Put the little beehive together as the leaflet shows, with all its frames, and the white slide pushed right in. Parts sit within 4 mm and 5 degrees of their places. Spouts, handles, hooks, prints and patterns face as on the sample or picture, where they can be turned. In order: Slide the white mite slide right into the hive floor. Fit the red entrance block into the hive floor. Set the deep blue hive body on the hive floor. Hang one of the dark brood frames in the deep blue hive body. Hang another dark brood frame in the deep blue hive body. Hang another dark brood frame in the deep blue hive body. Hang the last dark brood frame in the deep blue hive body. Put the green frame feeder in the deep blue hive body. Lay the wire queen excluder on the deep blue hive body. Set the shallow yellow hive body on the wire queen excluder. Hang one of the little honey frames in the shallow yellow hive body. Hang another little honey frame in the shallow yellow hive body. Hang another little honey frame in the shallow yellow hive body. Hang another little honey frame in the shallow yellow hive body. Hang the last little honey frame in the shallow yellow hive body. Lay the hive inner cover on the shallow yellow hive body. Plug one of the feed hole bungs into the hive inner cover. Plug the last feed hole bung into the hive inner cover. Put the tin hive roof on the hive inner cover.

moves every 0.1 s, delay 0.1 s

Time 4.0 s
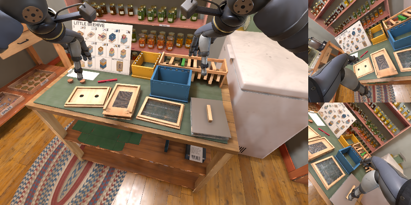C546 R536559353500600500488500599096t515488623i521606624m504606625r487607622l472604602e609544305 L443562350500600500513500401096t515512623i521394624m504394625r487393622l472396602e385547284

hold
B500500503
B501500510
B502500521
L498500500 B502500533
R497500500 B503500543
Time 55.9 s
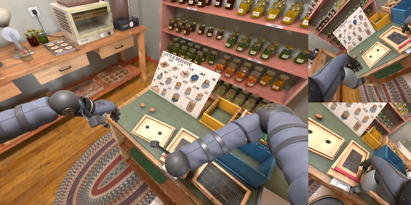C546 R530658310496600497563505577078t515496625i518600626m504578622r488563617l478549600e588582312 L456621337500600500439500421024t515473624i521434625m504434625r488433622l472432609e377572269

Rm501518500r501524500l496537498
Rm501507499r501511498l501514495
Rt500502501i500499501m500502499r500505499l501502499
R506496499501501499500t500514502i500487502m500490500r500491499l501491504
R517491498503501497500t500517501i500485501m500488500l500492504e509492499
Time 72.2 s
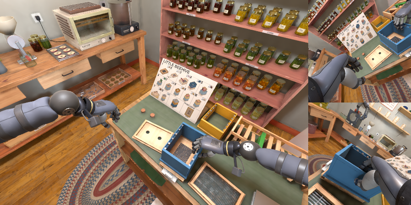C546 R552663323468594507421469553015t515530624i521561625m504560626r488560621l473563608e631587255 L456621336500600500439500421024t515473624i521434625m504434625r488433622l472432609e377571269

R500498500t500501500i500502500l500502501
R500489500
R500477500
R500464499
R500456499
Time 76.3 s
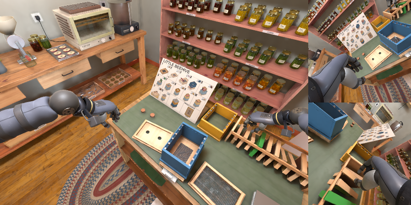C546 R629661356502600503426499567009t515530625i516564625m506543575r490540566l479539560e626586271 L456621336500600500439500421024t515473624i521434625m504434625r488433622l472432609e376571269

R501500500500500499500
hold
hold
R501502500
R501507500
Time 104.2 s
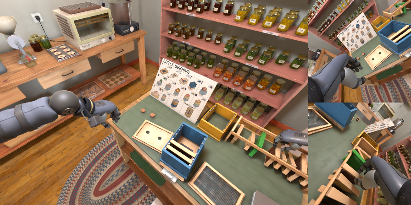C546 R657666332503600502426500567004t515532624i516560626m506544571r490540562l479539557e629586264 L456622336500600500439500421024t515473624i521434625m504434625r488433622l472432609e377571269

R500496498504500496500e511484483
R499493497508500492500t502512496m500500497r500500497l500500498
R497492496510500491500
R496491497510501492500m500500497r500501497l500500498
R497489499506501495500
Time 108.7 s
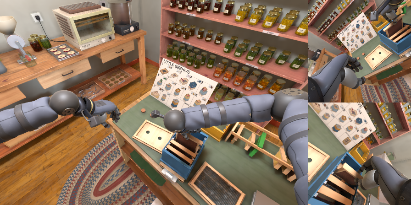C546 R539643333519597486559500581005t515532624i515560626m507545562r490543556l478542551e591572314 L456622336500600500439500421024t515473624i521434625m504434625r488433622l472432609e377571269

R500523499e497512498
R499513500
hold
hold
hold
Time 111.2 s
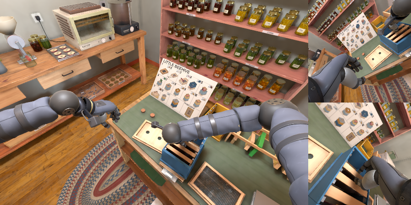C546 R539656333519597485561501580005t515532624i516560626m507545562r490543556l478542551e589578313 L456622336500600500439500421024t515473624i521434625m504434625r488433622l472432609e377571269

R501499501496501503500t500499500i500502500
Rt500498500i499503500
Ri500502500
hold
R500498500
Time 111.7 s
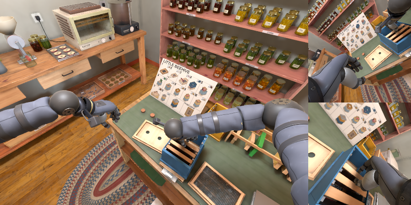C546 R539656333516597481561505579009t515530624i515563626m507545562r490543556l478542551e590578312 L456622336500600500439500421024t515473624i521434625m504434625r488433622l472432609e377571269

R500489500503499498500
R500480499506498496500e496490505
R499477499505499496500t500501500i499501499m500499505r500498503l501498502
R499478499t500500501m500499504r500499503l500499503
R500487500i500501500m500499508r500498506l501498505
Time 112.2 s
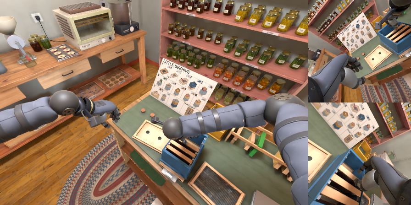C546 R539646333521597488560497580009t515530624i515564625m507544566r490542558l478541553e590573314 L456621337500600500439500421024t515473624i521434625m504434625r488433622l472432609e377571269

R501496500m500500505r500499503l500499504
Rm500501504r500500502l500500502
Rm500500502r500500502l500500502
R499500500m500500502
Rm500500502r500500502e503510496
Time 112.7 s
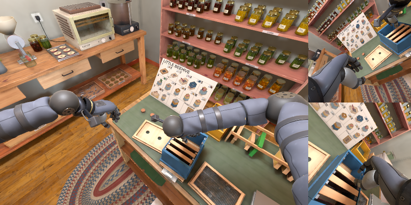C546 R539645333521597487560498580009t515530625i515565626m507544572r490541563l478540558e590573314 L456621336500600500439500421024t515473624i521434625m504434625r488433622l472432609e377571269

Rm499500502r500500502l500500502e506520491
Re507527487
Rm500500501l501500501e506527486
R501500500500500500500r500499501e504525487
Re503518490
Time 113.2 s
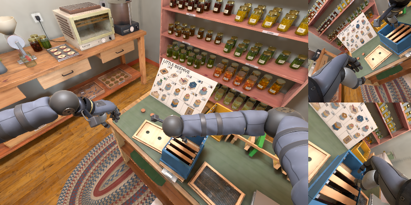C546 R539645333520597487560498580009t515530625i515565626m506544574r490541565l479539559e593586308 L456621336500600500439500421024t515473624i521434625m504434625r488433622l472432609e376571269

hold
hold
hold
R513500500500496500500
R527501501500492500500
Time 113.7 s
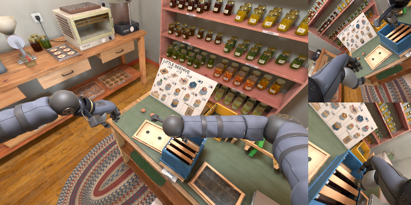C546 R540645333521597487559498581009t515530625i515565626m507544574r490540566l479539559e593588306 L456621336500600500439500421024t515473624i521434625m504434625r488433622l472432609e377571269

R541501501500488500500
R549501500500485500500
R553500499500484500500
R553500499499484500500
R553500498499484500500
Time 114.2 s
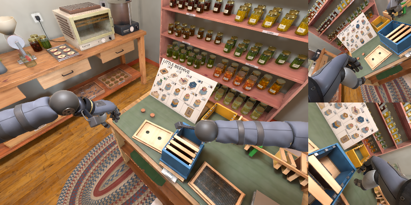C546 R567646334524597493534499594009t515530625i515565626m507544574r490540566l479539559e620575288 L456621336500600500439500421024t515473624i521434625m504434625r488433622l472432609e376571269

R553500497500484500500
R553501496500484500500
R553501494500484500500
R553501493500483500500
R552500491500483500500
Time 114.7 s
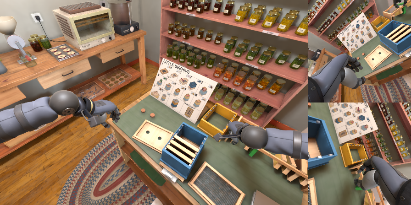C546 R597646332526597500503499600009t515530625i515565626m507544574r490540566l479539559e637559261 L456621336500600500439500421024t515473624i521434625m504434625r488433622l472432609e376571269

R551500488500484500500
R551501486500484500500
R550501484500484500500e502480466
R548501484500484500500
R540501487500487500500
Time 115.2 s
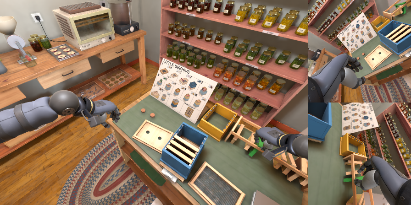C546 R625646324525596507473500596009t515530625i515565626m507544574r490540566l479539559e639547241 L456621337500600500439500421024t515473624i521434625m504434625r488433622l472432609e377571269

R531503490500490500500
R526503492500491500500
R527503493500491500500
R532506492501490500500
R535509491500489500500
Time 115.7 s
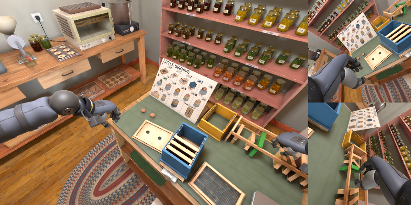C546 R642648320524596512456499590009t515530625i515565626m507544574r490540566l479539559e638539245 L456621336500600500439500421024t515473624i521434625m504434625r488433622l472432609e377571269

R539513491500487500500
R545517491500486500500
R547519491500486500500
R546520492500486499500
R541518493500487499500
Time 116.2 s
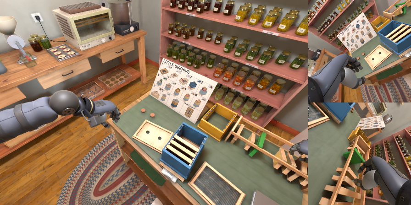C546 R663656316521596518436500577009t515530625i515565626m507544574r490540566l479539559e638547252 L456621336500600500439500421024t515473624i521434625m504434625r488433622l472432609e377571269

R532514494500490499500
R522509496500494499500
R511503498
hold
hold
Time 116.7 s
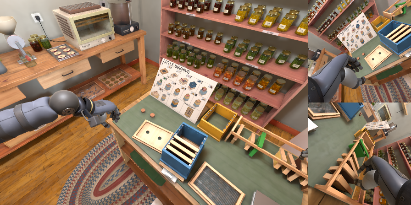C546 R676662314519596520426500568009t515530625i515565626m507544574r490540566l479539559e637566255 L456621336500600500439500421024t515473624i521434625m504434625r488433622l472432609e376571269

hold
R501504500
R501509500
R500510500
R500508500
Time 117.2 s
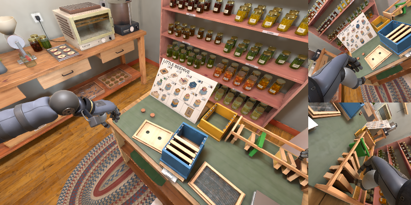C546 R676664314519596520427500568009t515530625i515565626m507544574r490540566l479539559e637568256 L456621336500600500439500421024t515473624i521434625m504434625r488433622l472432609e376571269

R500505500
hold
hold
hold
Rt500507500i500494500
hold
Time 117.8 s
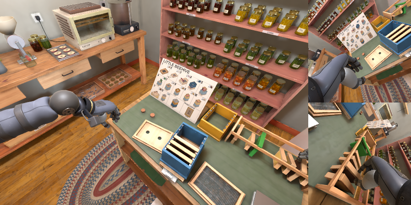C546 R676666314519596520427500568008t515531625i515563626m507544574r490540566l479539559e636571256 L456621336500600500439500421024t515473624i521434625m504434625r488433622l472432609e377571269

Rt500507500i500493500
Rt501505498i501495498
Rt501509496i502490496m500500498r500500498l500500498
Rt501514495i502487495m500500497r500500497
R500498499502500498500m500500497r500500497l500500497
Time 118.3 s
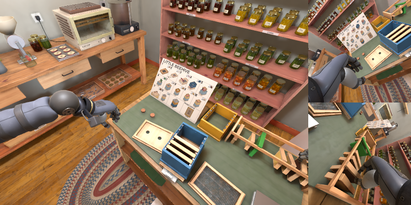C546 R676666314519596520427500568004t515533625i516561626m507544572r490540564l479540558e636571256 L456621336500600500439500421024t515473624i521434625m504434625r488433622l472432609e377571269

R498494498506499494500t501513496m500500497r500500497
R497491497509499491500m500500497r500500497l501501498
R497492497510500491500m500500497r500500497l501501498
R498491498508500493500
R500489499m500500497r500501497l500500498
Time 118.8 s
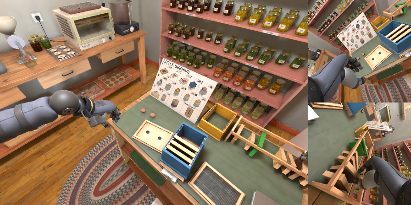C546 R675662314531589534426500567004t515533625i515561626m507544568r490540560l479540554e638559253 L456621337500600500439500421024t515473624i521434625m504434625r488433622l472432609e377571269

R501482501501500499500
R500474501m500500497r500501498l500500498
R500464500
R499454499m500500497r499501498l500501498
R494455501500502500500e496458495
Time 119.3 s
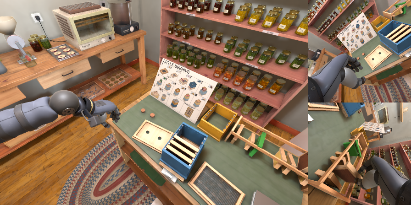C546 R676645314532588534426501568004t515533624i515561626m507544564r490541557l479541552e638543253 L456621336500600500439500421024t515473624i521434625m504434625r488433622l472432609e376571269

R485467504500505500500
R472480507500508501500m500501499r500502499
R459489510500513501500
R459493509500513500500
R472496504500508500500
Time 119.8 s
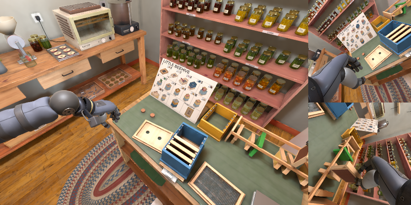C546 R662635317537588529438500578005t515533624i515561626m507545562r490543555l478541551e635528249 L456622336500600500439500421024t515473624i521434625m504434625r488433622l472432609e376571269

R485498502500504500500
R490499503500503501500
R490499503500503501500
R490498502500503500500e500501492
R489498502500503499500e501503490
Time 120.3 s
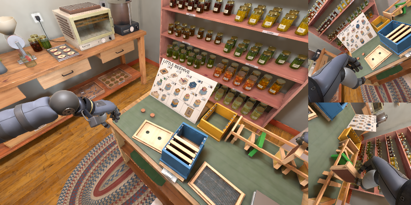C546 R653634318539588525445500584005t515533624i515561626m507545562r490543555l478541551e635526242 L456621336500600500439500421024t515473624i521434625m504434625r488433622l472432609e376571269

R488498502500504500500
R490497501501504500500
R491498501500504500500
R489499502
R488498502500502500500
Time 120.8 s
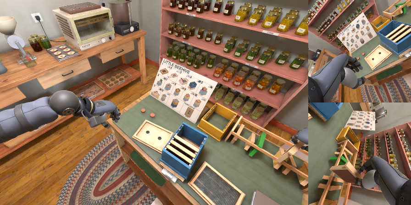C546 R647633319541588522451501587005t515533624i515561626m507545562r490543555l478541551e637535231 L456622337500600500439500421024t515473624i521434625m504434625r488433622l472432609e376571269

R488498503500503500500e501536472
R487498504500504500500
R488498505501503500500
R490498504501503500500
R489497503500504501500
